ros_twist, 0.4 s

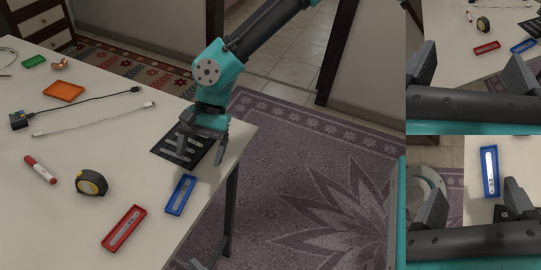R 606 65 136, 0 55 -83, 100 8 5, 78. L 512 382 220, 89 -44 -12, -45 -84 -30, 94. Camera 389 517 694, 30 -65 -70, -92 -40 -2

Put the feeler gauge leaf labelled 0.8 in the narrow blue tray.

right_twist: {linear: {x: -0.036, y: -0.017, z: 0.070}, angular: {x: 0.02, y: -0.05, z: 0.03}}
right_gripper: {position: 0.094}
left_twist: {linear: {x: 0.000, y: 0.000, z: 0.000}, angular: {x: 0.00, y: 0.00, z: 0.00}}
left_gripper: {position: 0.094}
